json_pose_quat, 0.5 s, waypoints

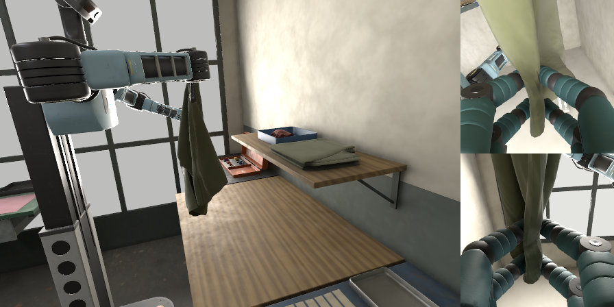R 399 -124 649, 3 100 0, -100 3 6, 0, tips 20 -8 132, 19 8 133, -19 1 130, -19 -13 130. L 402 122 485, -8 -99 11, 95 -4 32, 0, tips 19 5 132, 19 -8 132, -19 -8 133, -19 9 133. Base. Camera 297 -990 589, 24 94 -25, 96 -27 -8
{"right": {"position": [0.399, -0.124, 0.649], "rotation": [0.492, -0.478, 0.521, 0.509], "gripper": 0.000, "thumb": [0.020, -0.008, 0.132], "index": [0.019, 0.008, 0.133], "middle": [-0.019, 0.001, 0.130], "ring": [-0.019, -0.013, 0.130]}, "left": {"position": [0.402, 0.122, 0.485], "rotation": [0.588, 0.555, 0.368, -0.459], "gripper": 0.000, "thumb": [0.019, 0.005, 0.132], "index": [0.019, -0.008, 0.132], "middle": [-0.019, -0.008, 0.133], "ring": [-0.019, 0.009, 0.133]}, "base": [0.000, 0.000, 0.000]}

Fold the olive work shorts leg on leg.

{"right": {"position": [0.399, -0.142, 0.617], "rotation": [0.492, -0.479, 0.520, 0.508], "gripper": 0.001, "thumb": [0.019, 0.016, 0.118], "index": [0.019, -0.028, 0.108], "middle": [-0.019, -0.028, 0.109], "ring": [-0.019, 0.018, 0.112]}, "left": {"position": [0.401, 0.141, 0.521], "rotation": [0.536, 0.541, 0.442, -0.473], "thumb": [0.018, -0.020, 0.117], "index": [0.019, 0.027, 0.108], "middle": [-0.019, 0.029, 0.107], "ring": [-0.019, -0.028, 0.107]}, "base": [-0.001, 0.000, 0.000]}
